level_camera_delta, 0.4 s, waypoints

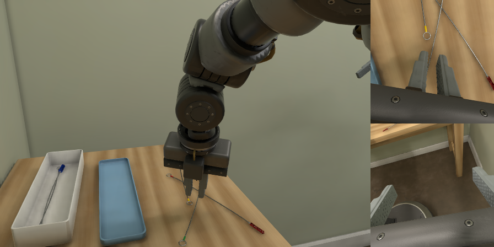R 554 117 852, -79 57 -25, -27 5 96, 110. L 21 293 511, -1 94 35, 98 8 -19, 14. Camera 349, 0 30 96, 100 0 0

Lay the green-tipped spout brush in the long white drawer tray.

R500500500 L499547513459500499500
